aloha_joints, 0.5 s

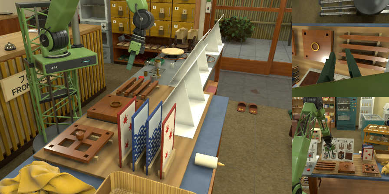R joints -18 33 118 -25 42 -9, 682 133 160, -8 -32 -94, -74 65 -16, 29. Torso joints 657. Base. Camera 1645 -513 566, -71 56 -43, 61 79 1
[-0.317, 0.578, 2.067, -0.434, 0.732, -0.152, 0.28, 0.657, 0.000, 0.000, 0.000]

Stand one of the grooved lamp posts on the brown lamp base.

[-0.230, 0.633, 1.991, 0.132, 0.842, 0.051, 0.28, 0.657, 0.000, 0.000, 0.000]
